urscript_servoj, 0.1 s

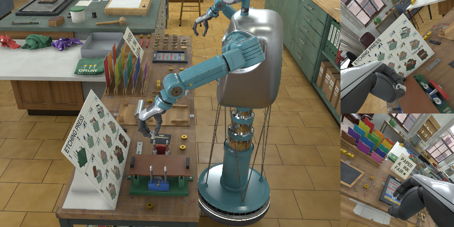R joints -11 54 44 136 65 -94 18, 345 -421 210, 0 0 -100, 100 0 0, 27, tips 14 26 124, 21 68 125, 4 68 125. L joints 45 119 -66 92 121 -39 -15, 289 666 195, -12 -4 -99, -95 -29 12, 7, tips 15 -36 124, 24 -58 125, 7 -58 125. Torso joints 351. Base. Camera -79 1668 949, 24 -81 -53, -96 -29 0
servoj([-0.1957, 0.9498, 0.7600, 2.3762, 1.1369, -1.6479, 0.3193]) # right
rq_move(183) # right
set_thumb([0.014, 0.026, 0.124]) # right
set_index([0.021, 0.068, 0.125]) # right
set_middle([0.004, 0.068, 0.125]) # right
servoj([0.7865, 2.0727, -1.1547, 1.5975, 2.1132, -0.6843, -0.2566]) # left
rq_move(236) # left
set_thumb([0.015, -0.036, 0.124]) # left
set_index([0.024, -0.058, 0.125]) # left
set_middle([0.007, -0.058, 0.125]) # left
set_torso([0.351])
set_base([0.000, 0.000, 0.0000])

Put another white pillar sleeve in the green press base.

servoj([-0.1955, 0.9508, 0.7589, 2.3761, 1.1359, -1.6478, 0.3198]) # right
rq_move(182) # right
set_thumb([0.015, 0.026, 0.124]) # right
set_index([0.021, 0.067, 0.125]) # right
servoj([0.8451, 2.0002, -1.1693, 1.3324, 2.1702, -0.8111, -0.4010]) # left
rq_move(255) # left
set_thumb([0.016, -0.049, 0.119]) # left
set_index([0.022, -0.050, 0.122]) # left
set_middle([0.006, -0.052, 0.122]) # left
set_base([0.000, 0.000, 0.0001])
